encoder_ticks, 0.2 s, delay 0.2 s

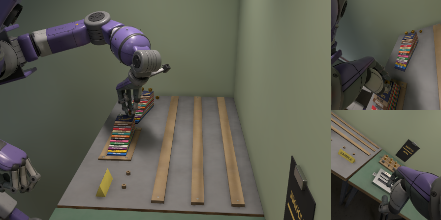R joints 131 117 -85 130 -94 67 -165, 348 -431 123, 0 0 -100, 100 0 0, 16, tips 17 25 107, 17 69 108, 6 44 74, -10 40 66. L joints 138 23 -114 82 115 -113 -171, 490 164 83, -2 0 -100, 72 -70 -1, 7, tips 15 -36 124, 23 -57 126, 6 -57 126, -10 -43 55. Torso joints 354. Base. Camera 706 -1086 558, -7 93 -35, 100 8 0
3543,3378,1079,3529,981,2813,166,16,17,25,107,17,69,108,6,44,74,-10,40,66,3622,2305,746,2976,3356,768,107,7,15,-36,124,23,-57,126,6,-57,126,-10,-43,55,354,0,0,2048

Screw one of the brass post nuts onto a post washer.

3543,3378,1079,3529,981,2813,166,16,17,25,107,17,68,108,6,44,74,-10,40,66,3599,2341,747,2867,3529,813,418,12,15,-33,124,23,-60,126,6,-60,125,-10,-43,56,354,0,0,2048
